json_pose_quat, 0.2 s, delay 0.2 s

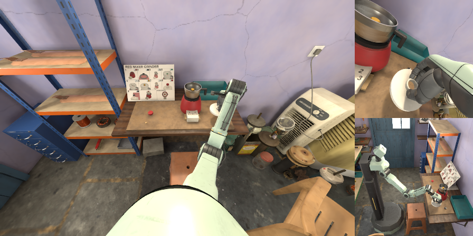R 727 -292 137, 2 0 -100, 96 -27 2, 32, tips 20 30 148, 31 81 150, 7 81 149, -13 49 71. Base. Head 0 46. Camera 111 -1 665, 69 0 -72, 0 -100 0
{"arm": {"position": [0.727, -0.292, 0.137], "rotation": [0.007, 0.798, 0.603, 0.008], "gripper": 0.032, "thumb": [0.020, 0.030, 0.148], "index": [0.031, 0.081, 0.150], "middle": [0.007, 0.081, 0.149], "ring": [-0.013, 0.049, 0.071]}, "base": [0.000, 0.000, 0.000], "head": [-0.001, 0.803]}

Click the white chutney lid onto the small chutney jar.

{"arm": {"position": [0.761, -0.242, 0.232], "rotation": [0.006, 0.783, 0.623, 0.005], "gripper": 0.017, "thumb": [0.022, 0.060, 0.138], "index": [0.029, 0.065, 0.145], "middle": [0.007, 0.065, 0.143], "ring": [-0.013, 0.051, 0.067]}, "head": [-0.004, 0.803]}
